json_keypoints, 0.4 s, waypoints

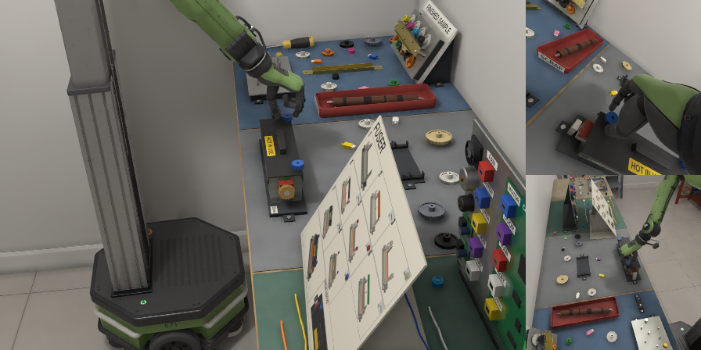R 375 -380 100, 0 0 -100, 100 -5 0, 17, tips 12 24 125, 20 66 125, 7 44 70, -10 42 61. Base. Camera 176 -1815 843, 8 84 -53, 99 -13 -6
{"arm": {"points": [374.6, -380.5, 219.5, 356.4, -379.3, 99.5, 393.0, -381.2, 99.6], "thumb": [11.7, 23.6, 124.5], "index": [19.6, 66.1, 124.8], "middle": [6.6, 44.5, 69.8], "ring": [-10.0, 42.1, 61.5]}, "base": [0.0, 0.0, 0.000]}

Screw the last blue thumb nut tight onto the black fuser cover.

{"arm": {"points": [374.6, -380.9, 219.5, 364.6, -380.1, 99.5, 384.6, -381.1, 99.5], "thumb": [5.0, 38.0, 124.0], "index": [27.2, 52.5, 123.0], "middle": [6.6, 44.4, 68.9], "ring": [-10.0, 42.1, 61.6]}}
